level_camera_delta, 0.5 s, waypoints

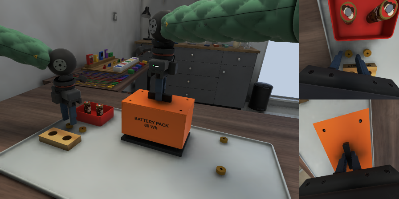R 44 222 577, 0 100 -1, 37 1 93, 16. L -277 347 622, 0 100 0, 78 0 -62, 40. Camera 389, 2 38 92, 100 -5 0

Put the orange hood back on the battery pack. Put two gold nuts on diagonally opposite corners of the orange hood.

R500510500500499500492 L500501500
